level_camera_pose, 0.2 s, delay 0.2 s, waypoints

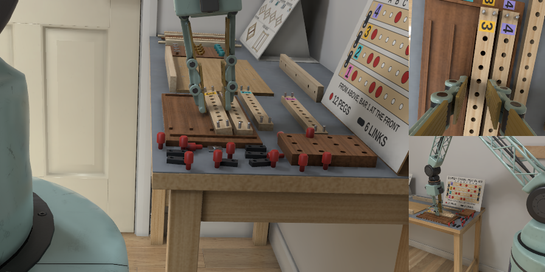R 36 280 1074, 14 99 1, 99 -14 9, 35. Camera 327, 2 32 95, 100 -6 0
R509570519514599501599486509035

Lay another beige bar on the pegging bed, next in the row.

R508570518515599501598485508035
